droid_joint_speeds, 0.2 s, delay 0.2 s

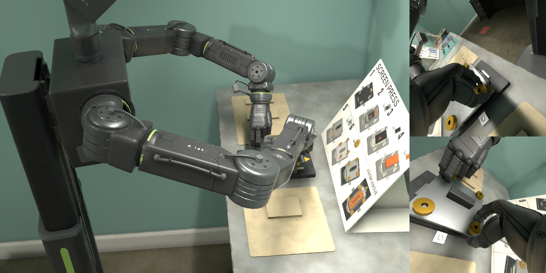R joints 74 29 -93 84 84 -41 -12, 554 -16 56, 1 0 -100, 42 91 0, 41, tips 12 12 104, 20 66 105, 5 66 105, -8 34 56, -18 33 50. L joints 68 41 -84 90 108 -64 -70, 473 105 55, 0 1 -100, 31 95 1, 18, tips 19 -24 104, 19 -55 105, 4 -53 105, -8 -36 47, -18 -35 43. Torso joints 772. Base. Camera 144 -1103 992, 12 80 -59, 98 -19 -7

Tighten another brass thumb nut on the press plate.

[0.01, 0.00, 0.00, 0.01, -0.01, 0.00, 0.01, 0.49, 0.000, 0.000, 0.000, 0.000, 0.000, 0.000, 0.000, 0.000, 0.000, 0.000, 0.000, 0.000, 0.000, 0.000, 0.000, 0.09, -0.03, -0.12, -0.05, 0.10, -0.03, -0.15, 0.97, 0.000, 0.000, 0.000, 0.000, 0.000, 0.000, 0.000, 0.000, 0.000, 0.000, 0.000, 0.000, 0.000, 0.000, 0.000, -0.002, 0.000, 0.000, 0.00]
